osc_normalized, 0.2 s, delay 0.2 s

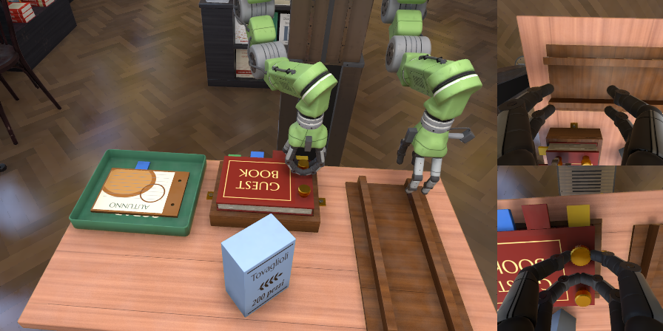R 397 -55 939, 1 0 -100, -1 100 0, 22, tips 18 -18 146, 18 20 146, -18 5 140, -18 -4 140. L 435 204 984, 0 -1 -100, 100 4 0, 79, tips 18 48 146, 18 -48 146, -18 -48 147, -18 48 146. Base. Camera 1095 -113 1609, -71 -9 -69, -12 99 0

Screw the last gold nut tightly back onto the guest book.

[-0.033, -0.033, 0.000, 0.003, 0.000, -0.685, 0.87, 0.000, 0.000, 0.000, 0.000, 0.000, 0.000, 0.000, 0.000, 0.000, 0.000, 0.000, 0.000, 0.000, 0.000, 0.000, 0.000, 0.000, 0.000, -0.26, 0.000, 0.000, 0.000, 0.000, 0.000, 0.000, 0.000, 0.000, 0.000, 0.000, 0.000, 0.000, 0.000, 0.000, 0.000]
